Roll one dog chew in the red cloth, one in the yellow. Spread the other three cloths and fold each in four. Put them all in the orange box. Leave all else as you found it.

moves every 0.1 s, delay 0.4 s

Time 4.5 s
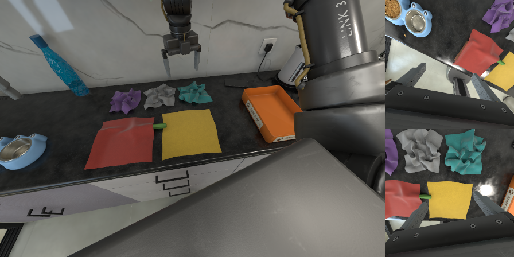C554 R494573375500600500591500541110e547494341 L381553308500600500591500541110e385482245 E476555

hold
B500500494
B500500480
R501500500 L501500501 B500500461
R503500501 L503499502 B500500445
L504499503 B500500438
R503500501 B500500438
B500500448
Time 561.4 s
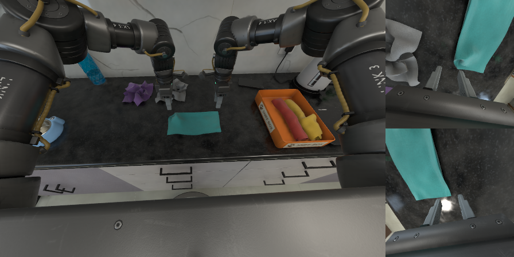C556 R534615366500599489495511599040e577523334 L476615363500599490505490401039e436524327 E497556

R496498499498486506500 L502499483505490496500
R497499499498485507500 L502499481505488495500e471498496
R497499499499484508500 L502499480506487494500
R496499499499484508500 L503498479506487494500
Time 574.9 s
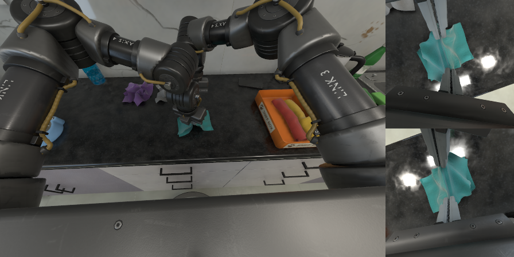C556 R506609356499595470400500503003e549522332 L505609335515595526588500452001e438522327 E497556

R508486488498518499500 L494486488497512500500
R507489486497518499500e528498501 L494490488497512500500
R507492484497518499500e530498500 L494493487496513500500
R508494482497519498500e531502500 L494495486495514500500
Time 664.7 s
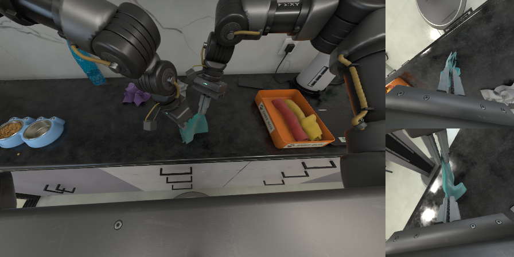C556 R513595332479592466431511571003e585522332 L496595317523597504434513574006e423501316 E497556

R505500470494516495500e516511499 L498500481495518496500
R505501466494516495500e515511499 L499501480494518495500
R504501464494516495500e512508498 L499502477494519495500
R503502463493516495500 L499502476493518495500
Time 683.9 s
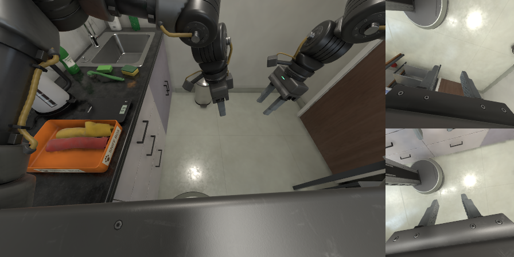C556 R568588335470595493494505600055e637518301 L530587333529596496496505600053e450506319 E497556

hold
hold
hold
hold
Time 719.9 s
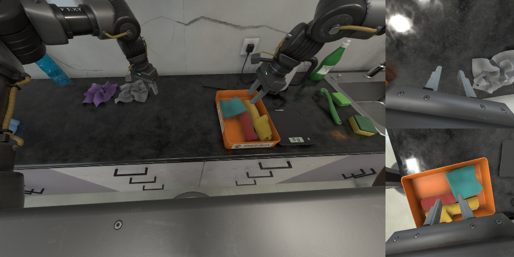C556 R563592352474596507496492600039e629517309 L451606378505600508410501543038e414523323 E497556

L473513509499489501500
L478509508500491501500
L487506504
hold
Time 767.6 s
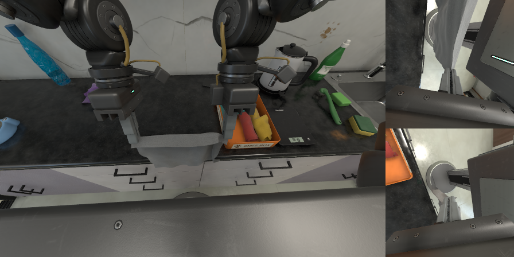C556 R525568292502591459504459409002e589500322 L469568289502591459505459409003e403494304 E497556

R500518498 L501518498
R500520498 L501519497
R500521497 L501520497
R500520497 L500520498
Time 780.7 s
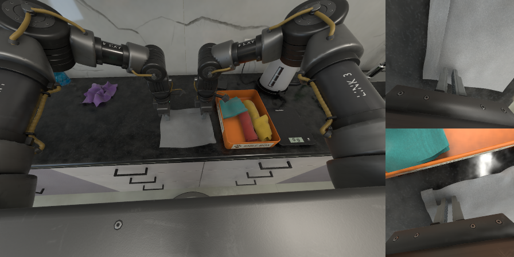C556 R518628357500600500505500400014e568531336 L473629355500600500506500400010e426529327 E497556

R499500514 L500500514
R499500514 L500500514
R499500513 L500500513
R500500512 L499499512
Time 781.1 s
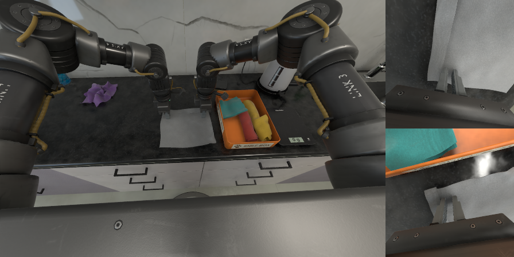C556 R517629361500600500505500400010e566531336 L472629359500600500506500400010e428530328 E497556

R500500511 L499499512
R499500511 L499500511
R499500512 L500500511
R499499512 L500500511
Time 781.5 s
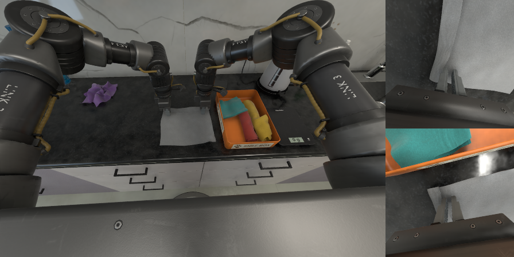C556 R517629366500600500505500400010e563532336 L472629364500600500506500400010e431531328 E497556

R500499511 L499500511
R500499510 L499499511
R499497510 L499497511
R499494510 L500494510
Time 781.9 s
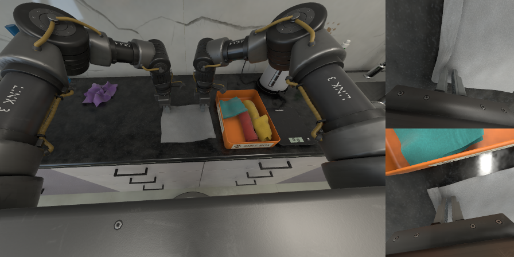C556 R517629371500600500505500400010e561533336 L472629368500600500505500400010e433532329 E497556

R499492509 L500492509
R500490505500500500503 L500490505500500500503
R501488501 L499488500
R503486497500500500509 L498486496500500500509
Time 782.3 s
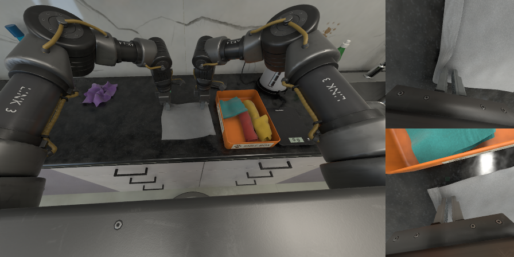C556 R517628375500600500505500400010e558533336 L472628373500600500505500400010e436532329 E497556

R504485493 L497484493e493484496
R504484492500500500505 L496484492500500500504
R504486493 L496486492
R503490495 L498490495
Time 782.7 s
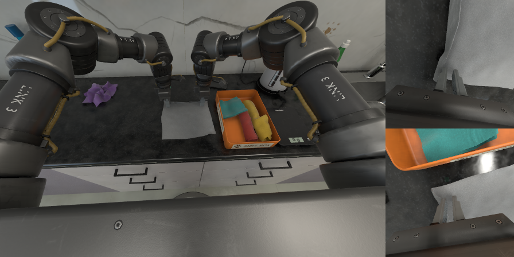C556 R517624376500600500505500400019e558531335 L471624374500600500505500400019e436530328 E497556

hold
hold
hold
hold
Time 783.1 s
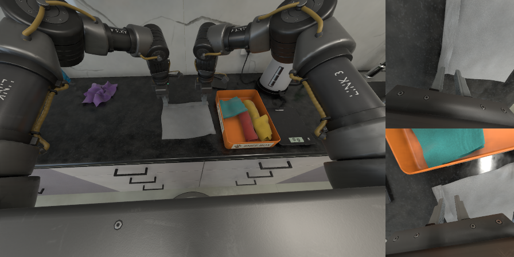C556 R518618374500600500505500400024e561526335 L470618371500600500505500400023e433524327 E497556

R499504498501500500496 L501504496501500500497
R498508497502500500491 L503508494502500500492
R497512496503500500500 L504512492502500500500
R497512497503500500500 L505512492503501500497
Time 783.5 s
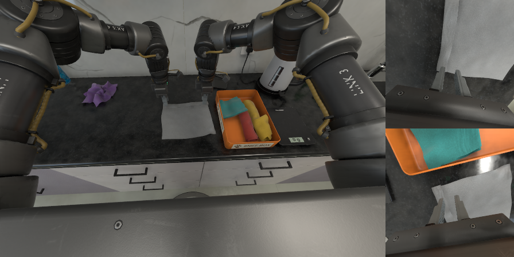C556 R519618374500600500505500400024e562526335 L470618371500600500505500400023e433524327 E497556

R497512497503500500500e501504501 L505512492503501500500
R498512498503500501500e501503501 L505511493503500500500
R499511498e501504501 L503510496
R500509499502500500497 L502509498501500500500
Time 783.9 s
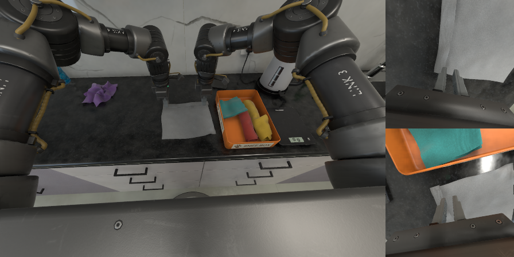C556 R518621372500600502505502400015e562528335 L471621369500600502505502400012e431526327 E497556

R500508499 L501508500501500500500
R500507499501500500500 L501507499
R500506499 L501506499501500500500
R500504500501500500500 L501505499
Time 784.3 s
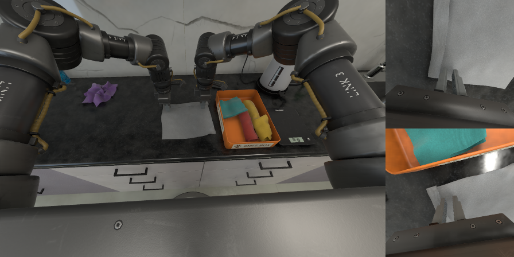C556 R517625372500600506505506400015e563529336 L473625367500600505505505400012e430528328 E497556

R500502500 L501503500501500500500
R500501500 L500501500
hold
hold
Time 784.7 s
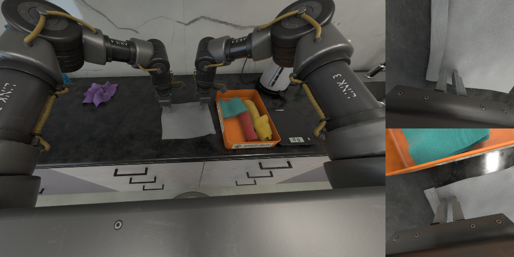C556 R517628371500600507505507400012e563531336 L473628367500600507505507400012e430530328 E497556

hold
hold
R500501500 L500501500
hold
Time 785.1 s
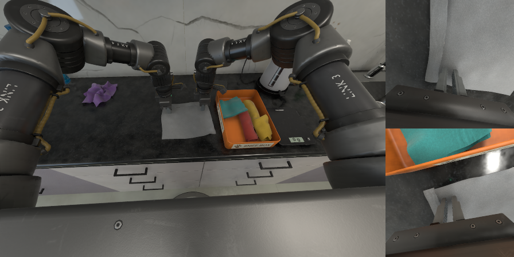C556 R517628372500600507505507400012e563531336 L473628367500600507505507400012e430530328 E497556

R500502500 L500502500
R500502500 L500502500
R500502500 L500502500
R500503501500500500507 L500503501500500500506
R500503503499500500500 L500502503499500500500
R500502504498500500515 L500502505498500500515
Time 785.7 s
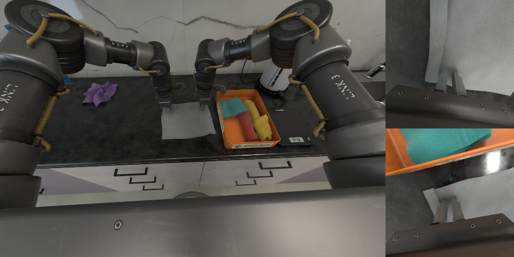C556 R517629372500600507505507400012e563531336 L473629367500600507505507400013e430530328 E497556

R500502505497500500500 L500502506498500500500
R500502506498500500511 L500502506498500500511
R500502507498500500500 L499502507
R500502507499500500511 L499502506498500500511
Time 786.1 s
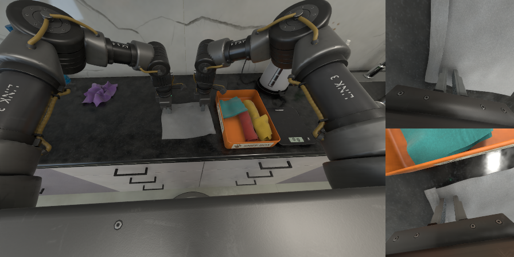C556 R517629373500600507505507400026e562532336 L473629368500600507505507400025e431531329 E497556

R500502508499500500500 L499502507
R500502507499500500509 L499502507499500500510
R500502507 L499502507
R500502506500500500509 L500502506499500500509
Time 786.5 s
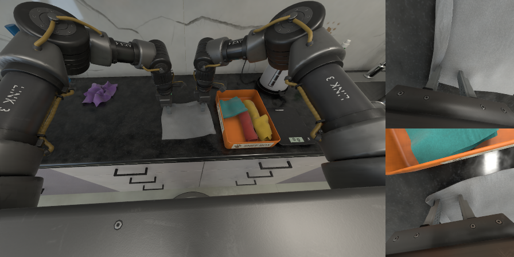C556 R517629375500600504505504400046e560533336 L473629370500600504505504400045e433531329 E497556

R500502507 L500502506
R500502507500500500509 L500502507500500500508
R499502506 L499501507
R499502506500500500506 L499501506500500500507
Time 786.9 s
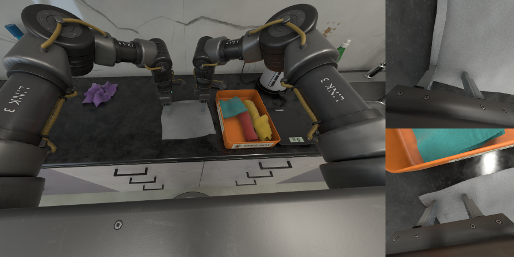C556 R517629377500600502505502400066e558534336 L473629372500600503505503400066e435532329 E497556

R500502505 L499502505
R500502505500500500504 L500502504500500500504
R500502504 L500501504
R500502503
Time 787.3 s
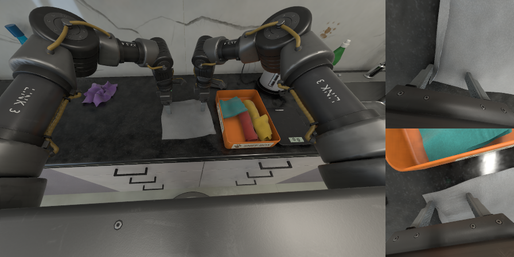C556 R516629379500600502505502400083e555535336 L473629375500600502505502400083e437533329 E497556

hold
R500502501
hold
hold
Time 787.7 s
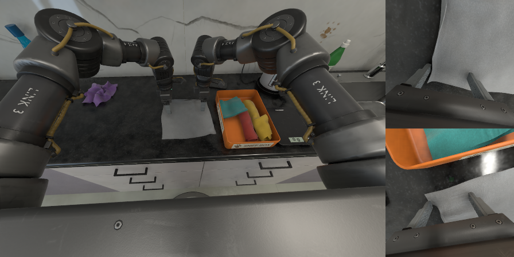C556 R517629381500600501505501400088e554535336 L473629376500600501505501400088e438534330 E497556

R500499502 L500498502
R500497503 L500496503
R500494503 L499493503
R500491501501500500497 L499491501500500500496
R501487498500499500500 L498488497
R504486495499499500490 L497487493499499500490
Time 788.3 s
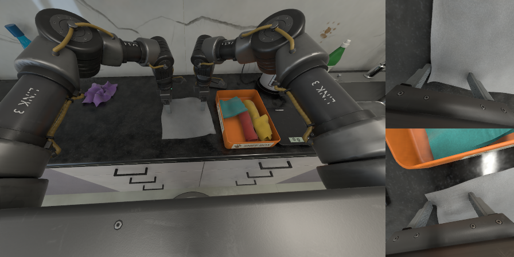C556 R517629381500600501505501400088e554535335 L473628376500600502505502400088e438533329 E497556

R506487491499499500500 L495487490
R508489487499499500494 L494489487499498500494
R509493484499498500500 L494493484
R509498482499498500493 L494498481499498500493
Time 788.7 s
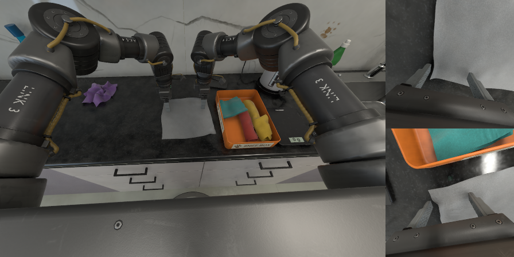C556 R517624381500600501506501400078e555532335 L472624376500600501505501400078e437530329 E497556

R509501481 L493500479
R510501479500499500494 L492502477500498500493
R510501478500498500500 L493501477
R509501478500498500495 L494501477500498500496
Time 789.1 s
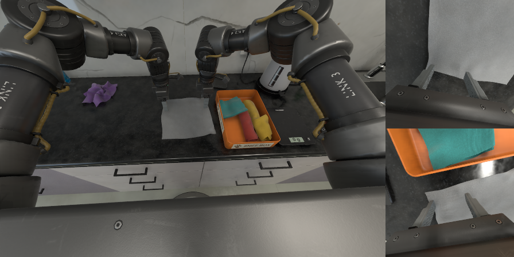C556 R520622375500600500508500400065e562528335 L470621370500600500508500400065e430527328 E497556

R508502481 L494501479e487496497
R506502485 L495502483e490496497
R503501492500499500500 L497501491
hold
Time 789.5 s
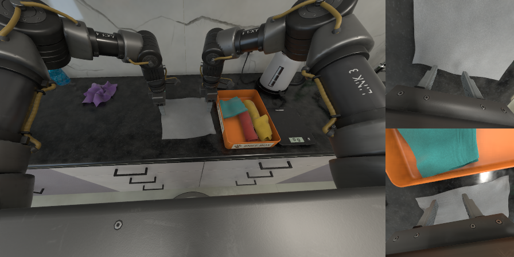C556 R524622367500600501510501401054e570526335 L467622361500600501510501400054e423526326 E497556

hold
L500500500
hold
R501502499 L500502499
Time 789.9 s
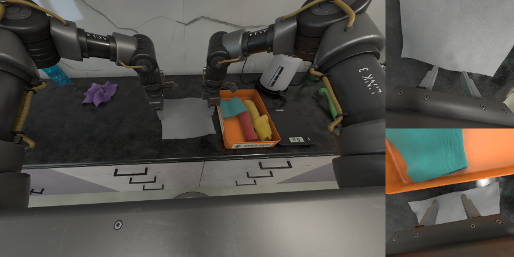C556 R526622363500600501511501401054e573525335 L465622357500600501510501401054e420525325 E497556

R500505498 L500506500
R500509497499501500500 L500510500499501500500
R500512497 L501512500
R500512497 L500512500
R500510497 L500510500500501500500
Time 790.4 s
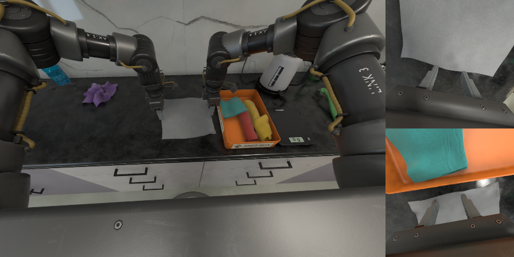C556 R526623363500600501511501401054e573526335 L465623357500600501510501401054e420526326 E497556

R500506498 L500507500
R500503499 L500504499
hold
L500500500
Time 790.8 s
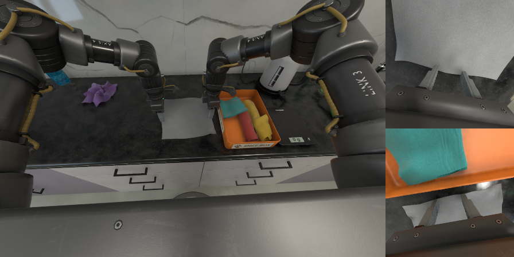C556 R526628362500600500510500401054e573529335 L465627357500600499509499400054e420529326 E497556

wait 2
R500501500 L500501500
R500503500 L500503500
R500505500 L500504500
R500505500 L500505500
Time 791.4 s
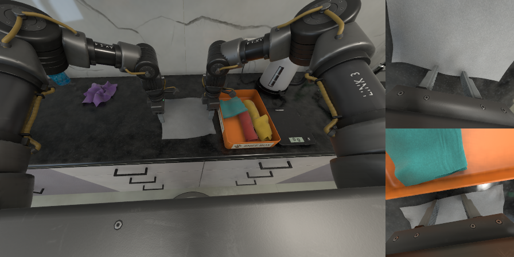C556 R526628362500600500510500401054e573529336 L466629357500600500509500400054e421530327 E497556

R500505500
R500505500499500499494 L500504500500501501494
hold
L500505500499500500500
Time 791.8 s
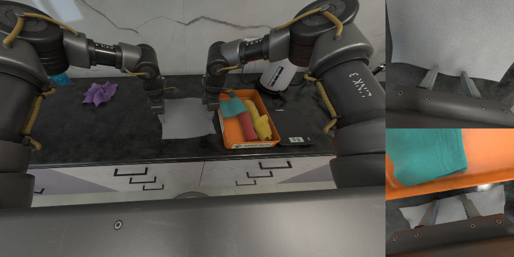C556 R526629362500600500510500401054e573530336 L466629357500600500509500400054e421530327 E497556

R500504500500500500500
R500504500500500500495 L499504500500500500494
hold
R501505500499500500494 L499504500499500500495
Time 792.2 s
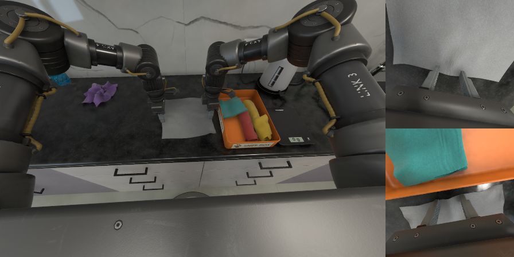C556 R526629362500600500510500401048e573530336 L466629357500600500508500400048e421530328 E497556

hold
R500504500500500500494 L499504501500500500494
L499505501500500501500
R500504500499500499495 L500505500500500501494
